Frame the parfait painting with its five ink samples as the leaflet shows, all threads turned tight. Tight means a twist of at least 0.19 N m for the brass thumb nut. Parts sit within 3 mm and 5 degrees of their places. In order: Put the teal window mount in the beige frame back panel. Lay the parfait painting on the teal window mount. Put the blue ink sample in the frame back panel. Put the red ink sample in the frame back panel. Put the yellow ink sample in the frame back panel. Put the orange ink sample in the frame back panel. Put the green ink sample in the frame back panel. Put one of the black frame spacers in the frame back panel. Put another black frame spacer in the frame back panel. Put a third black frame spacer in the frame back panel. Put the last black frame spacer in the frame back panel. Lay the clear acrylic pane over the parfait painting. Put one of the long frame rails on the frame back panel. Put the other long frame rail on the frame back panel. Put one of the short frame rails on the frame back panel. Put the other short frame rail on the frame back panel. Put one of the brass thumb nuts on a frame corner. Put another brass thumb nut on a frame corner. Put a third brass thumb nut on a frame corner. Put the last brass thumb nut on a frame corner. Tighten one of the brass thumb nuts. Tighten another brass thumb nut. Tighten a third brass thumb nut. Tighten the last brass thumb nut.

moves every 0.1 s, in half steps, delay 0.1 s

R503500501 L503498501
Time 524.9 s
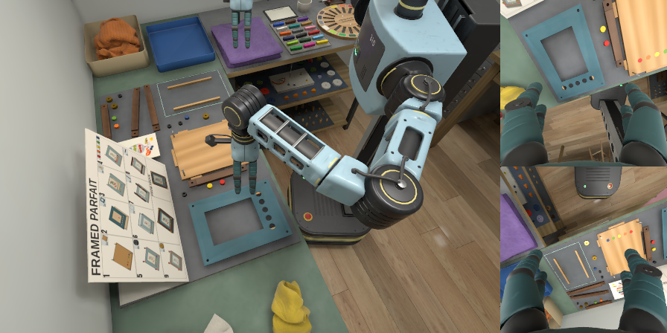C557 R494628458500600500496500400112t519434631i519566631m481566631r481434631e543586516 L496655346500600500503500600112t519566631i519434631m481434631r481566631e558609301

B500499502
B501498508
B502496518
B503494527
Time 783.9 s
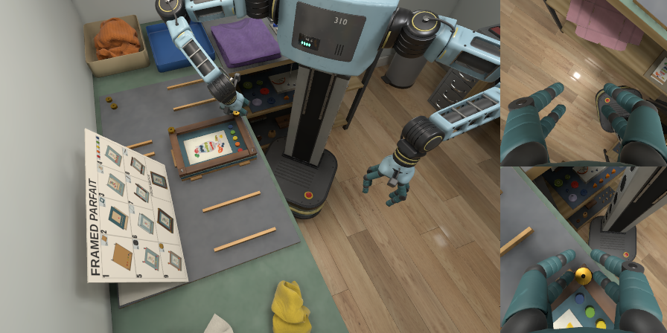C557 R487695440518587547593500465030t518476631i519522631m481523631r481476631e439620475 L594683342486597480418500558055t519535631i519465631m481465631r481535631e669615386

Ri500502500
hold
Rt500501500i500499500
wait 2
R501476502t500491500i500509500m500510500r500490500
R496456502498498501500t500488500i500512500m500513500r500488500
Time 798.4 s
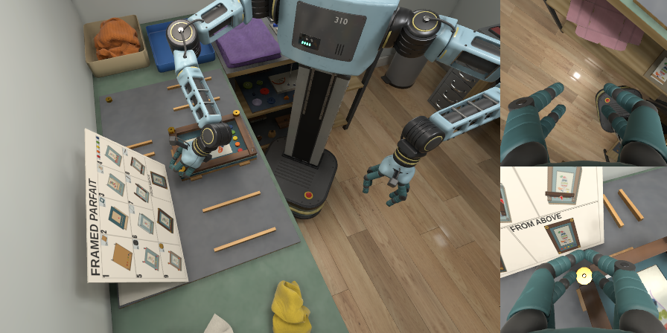C557 R439694373433574501502501600000t518494630i519508630m481519631r481482631e451623439 L594683342486597480418500558055t519535631i519465631m481465631r481535631e669614386

Rt500480501i500518501m500505500r500493500
Rt500485500m500505500r500493500
Rt500493500i500508500
Rr500498500
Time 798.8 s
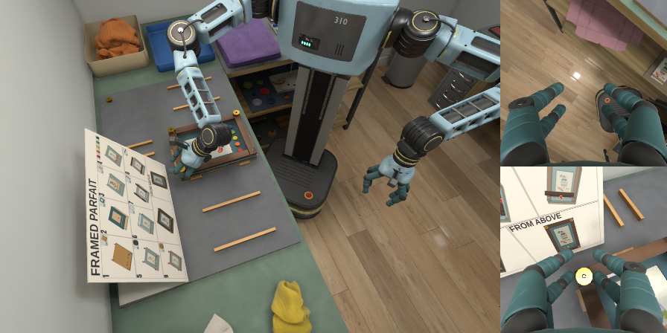C557 R438694373433574501502501600033t518475631i519524631m481524631r481476631e451624439 L594683342486597480418500558055t519535631i519465631m481465631r481535631e669614386

hold
hold
Rt500501500i500499500
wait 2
R501476502t500491500i500509500m500509500r500491500
R498454505t500488500i500512500m500512500r500488500
R487440516500498500500
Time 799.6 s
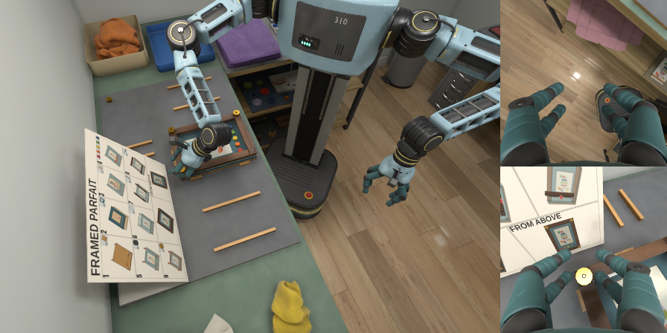C557 R439692373433574501502501600040t518471631i519528631m481528631r481472631e450622440 L594683342486597480418500558055t519535631i519465631m481465631r481535631e669614386

R469444535m500506500r500494500
R442456563500494500500
R416468589500492500500
R400480609500490500500
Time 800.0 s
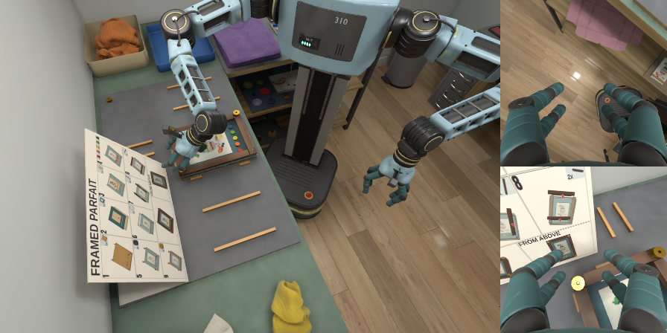C557 R432683379433574499499501600056t518463631i519536631m481536631r481464631e443617451 L594683341486597480418500558055t519535631i519465631m481465631r481535631e669614386

R394488615502490499500
R392494616503488501500
R392496616501488502500
R394498615501488502500
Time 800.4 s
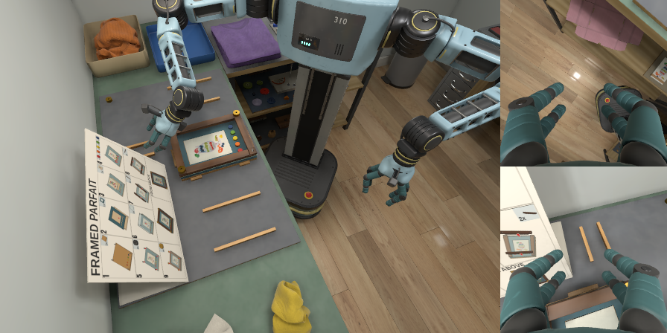C557 R414681398434575495492500600057t518463631i519537631m481536631r481464631e438615475 L594683342486597480418500558055t519535631i519465631m481465631r481535631e669614386

R394498615500490500500
R394500615500490500500
R394498615500488500500
R394498615501488502500
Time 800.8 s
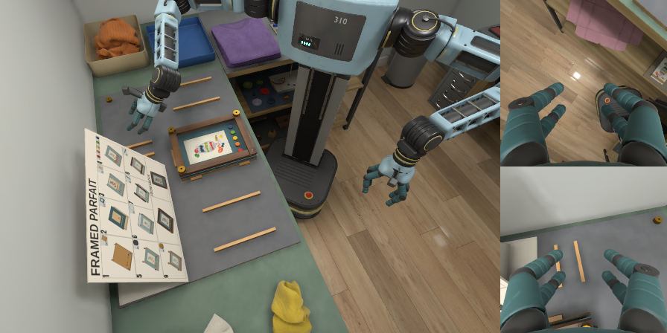C557 R395682417434575490486500599057t518463631i519537631m481536631r481464631e441614496 L594683342486597480418500558055t519535631i519465631m481465631r481535631e669614386

R392498616501488502500e534498581
R394498615501488502500e533500569
R394500615500488500500e529502555
R396500615500490500500e523502540
